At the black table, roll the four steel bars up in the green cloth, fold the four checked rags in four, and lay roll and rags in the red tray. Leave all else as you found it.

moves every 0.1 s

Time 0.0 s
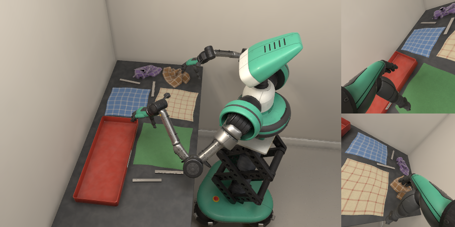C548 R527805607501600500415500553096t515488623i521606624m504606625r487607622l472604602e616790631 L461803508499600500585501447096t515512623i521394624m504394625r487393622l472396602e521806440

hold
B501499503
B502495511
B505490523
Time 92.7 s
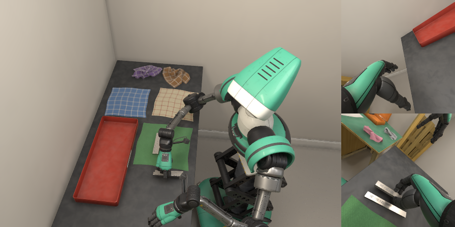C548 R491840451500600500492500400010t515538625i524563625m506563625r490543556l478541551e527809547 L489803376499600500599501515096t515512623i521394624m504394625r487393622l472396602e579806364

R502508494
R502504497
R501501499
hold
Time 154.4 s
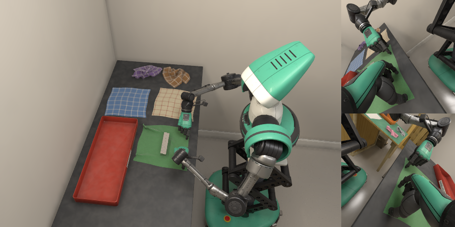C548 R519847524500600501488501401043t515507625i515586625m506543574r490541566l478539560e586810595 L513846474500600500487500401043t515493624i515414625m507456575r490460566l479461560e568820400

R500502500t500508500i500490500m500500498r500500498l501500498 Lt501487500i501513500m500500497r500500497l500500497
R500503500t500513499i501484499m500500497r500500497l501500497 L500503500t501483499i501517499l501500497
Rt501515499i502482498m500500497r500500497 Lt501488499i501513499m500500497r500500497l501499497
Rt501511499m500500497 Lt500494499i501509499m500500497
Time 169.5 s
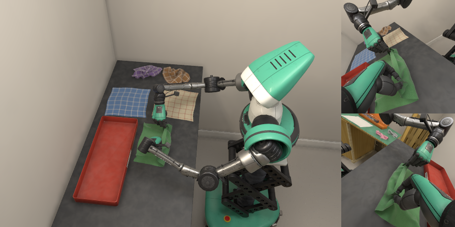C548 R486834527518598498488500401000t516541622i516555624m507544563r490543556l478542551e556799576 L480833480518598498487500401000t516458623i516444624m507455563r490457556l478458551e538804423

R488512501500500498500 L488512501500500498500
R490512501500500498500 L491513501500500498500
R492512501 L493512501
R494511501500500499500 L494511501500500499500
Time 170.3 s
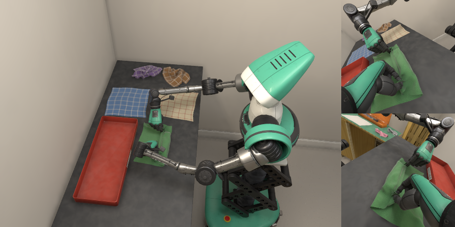C548 R482843528521598497488500401000t516541622i516555624m507544563r490543556l478542551e552797570 L475841481521598498487500401000t516458623i516444624m507455563r490457556l478458551e536801428

R501506500 L501506500
R500504500 L501504500
hold
hold
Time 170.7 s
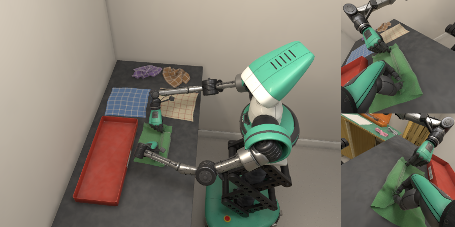C548 R482844528521598497488500401000t516541622i516555624m507544563r490543556l478542551e552798569 L476843481520598498487500401000t516458623i516444624m507455563r490457556l478458551e536802429

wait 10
L500500500
hold
hold
hold
hold
hold
hold
Rt501509497i502490496 Lt501489496i502511496
Rt502517493i503483492 L500500499t501484494i503516494
R500500501t502520491i504480490 Lt501484493i503516493
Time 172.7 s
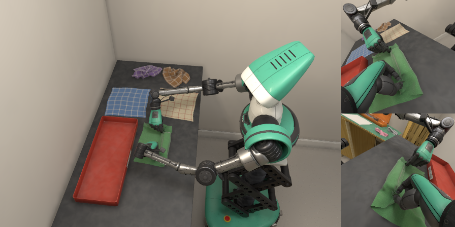C548 R482844528521598497488500401000t516542622i516555624m507544563r490543556l478542551e552798570 L475843481520598498487500401000t516458623i517444624m507455563r490457556l478458551e536802429

Rt502515494i503485493 L500500498t501487495i502513495m500500502r500500501l500501501
R500500502t501511496i502488495 L500500498t500496498i501506498m500500504r500501504
R500500502t501509497i502490496m500500501r500499501l500499501 L499500498t499506501i499497501m499501509r500502508l501503505
R500500503t500501500i500496499m500500502r500499502 L499500498t499507501m499501505r500501505l501502505
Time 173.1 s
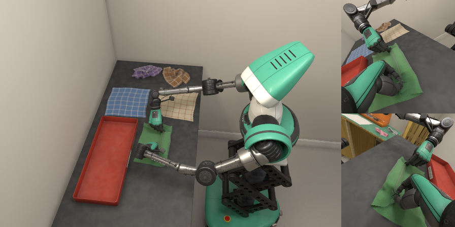C548 R482844528521598497488500401000t516542623i517556624m507544564r490542557l478541552e552798570 L475843480521598498487500401000t516461623i516443625m506456569r490459562l478461554e536802428

R500500503t499490502i499506501m499500506r500497506l501497505 L499500498t499512501i499492501m500500502
R500500502t499492502i499504502m499499509r500498506l501498506 L499500498t500504501i500498501m500500502r500500502l500500502
R500500502t500487501i499510501l501499505 L499500498t500506500i499494500
R500500502t500497500i500502500m500500505r500500502 L500499498t500499500i499500500m500500502r500500502l501500502
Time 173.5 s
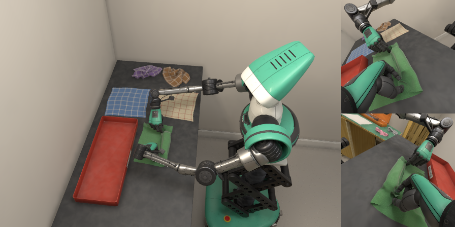C548 R482845529521598497488500401007t515531624i516563625m506543573r490540563l479539558e552798570 L475843479520598498487500401008t515469624i515437626m506456572r490459564l478461557e536801428

R500500502t500494500i499505500r500500502l500500502 L500499498t500505500i499494500m500500502r500500502
R500499502t500499500i500501500r500500502 L500500498t500501500i500499500m500500502l501500502
R500499502t500494500i500506500r500500502 L499500498t500506500i500495500m500500502r500501501l500500501
R499500502t500499500i500501500 L499500498t500500499i500500499
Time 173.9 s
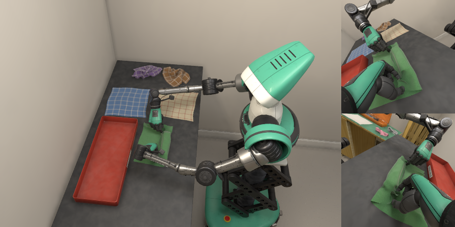C548 R482844530521598497488500401012t515528624i516565625m506544574r490540565l478539559e552798570 L475843479520598498487500401012t515472624i515434626m506456574r490459566l479461559e536801428

R500498502t500495500i499506500r500500501 L499498498t500505500i500495500
R500495501500500501500t500499500i499501500 L499495498500500501500t500501500i500499500
R500489501500500503500t500494500i500506500 L499489499500500503500t500506500i500494500
R499484500501500504500t500499500i500501500 L500484500500500504500t500501500i500499500
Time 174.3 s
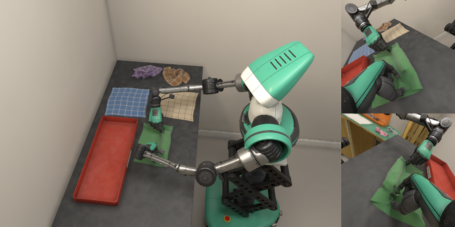C548 R481842531518598498488500401019t515523624i515571625m506544574r490540566l478539559e553798571 L474841478518598498487500401019t515477624i515430625m506456574r490460566l479461559e536801427

R499483500501500504500t500494500i500506500 L500483500500500504500t500506500i500494500
R500486500500500504500t500495500i500505500 L500486500501500504500t500506500i500494500
R500492500t500495500 L500492500t500505500
L500497500
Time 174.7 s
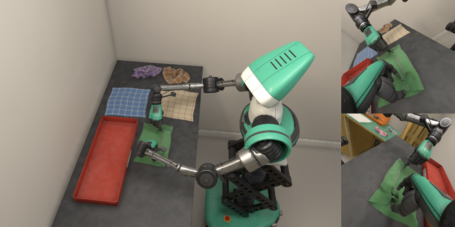C548 R481837531514599498488500401027t515518624i515576626m506544574r490540566l478539559e554797574 L474836478514599499487500401027t515482624i515424625m506456574r490460566l479461559e537802425

L500499500
hold
hold
hold
R497499501501501502500i500501500 L497499501500499502500
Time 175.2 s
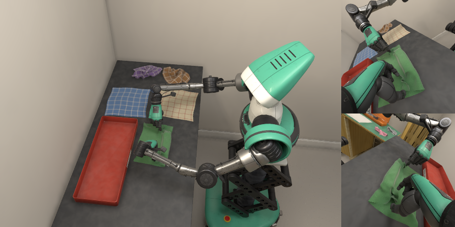C548 R481837531514599498488500401028t515517624i515576626m506544574r490540566l478539559e554797574 L474836478514599499487500401028t515483624i515423625m506456574r490460566l479461559e536801425

R493499502501501504500t501498500i500502500 L492499503500499504500t500502500i499499500
R486498503501502508500 L485499505501498508500
R480498504501503511500t500497500i500502500 L479499507501498511500t500503500i500498500
R474498505502504514500i500502500 L473498509502497514500i500498500
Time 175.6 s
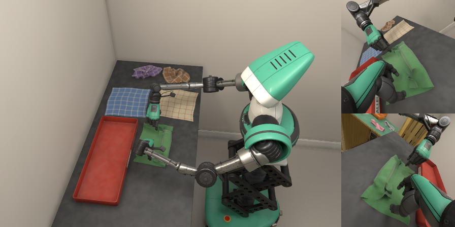C548 R474837532502600499484500401031t515515624i515578626m506544574r490540566l478539559e554797574 L467836480502600500490500401031t515485624i515422625m506456574r490460566l479461559e536801426

R471498506502504516500t500498500i500502500 L469498511502496516500i500498500
R471499506502503517500t500498500i500502500 L469499511503496516500t500502500i500497500
R473501506501503515500t500498500i500502500 L472502509502497515500
R478505505501502512500t500498500i500502500 L477505507502497512500t500502500
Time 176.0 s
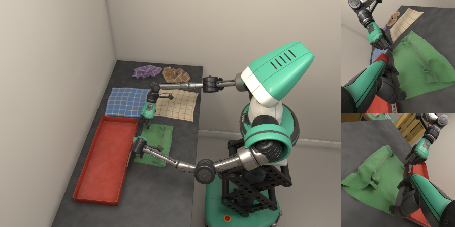C548 R462837535482598502480498402035t515513624i515581625m506544574r490540566l478539559e553797573 L454836484482598502495501400034t515487624i515419625m506456574r490460566l479461559e534799429

R482509504501502509500 L482508506501498509500i500499500
R488510503t500499500 L487510504501499506500
R492510502500500503500 L492510502500500504500
R495507502500500502500 L495507502
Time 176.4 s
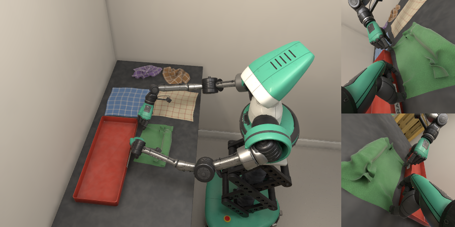C548 R457841536475597503480498402036t515512624i515582625m506544574r490540566l478539559e552797571 L449840486475597503496502400035t514488624i515418625m506456574r490460566l479461559e534799431

R497505501 L497504501
hold
L500501500
hold
hold
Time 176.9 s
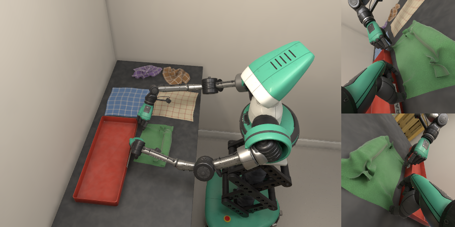C548 R456842536475597503479497402036t515512624i515582625m506544574r490540566l478539559e552797571 L448841486475597503496502400035t514488624i515418625m506456574r490460566l479461559e534798432

hold
hold
hold
hold
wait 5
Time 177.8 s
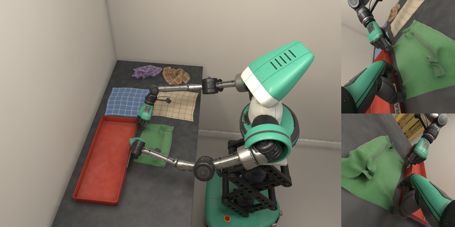C548 R456842536475597503479497402036t515512624i515582625m506544574r490540566l478539559e552797571 L448841486475597503496502400035t514488624i515418625m506456574r490460566l479461559e534798432

hold
hold
hold
hold
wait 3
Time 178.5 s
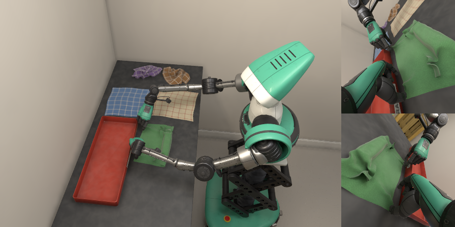C548 R456842536475597503479497402036t515512624i515582625m506544574r490540566l478539559e552797571 L448841486475597503496502400035t514488624i515418625m506456574r490460566l479461559e534798432

hold
hold
hold
hold
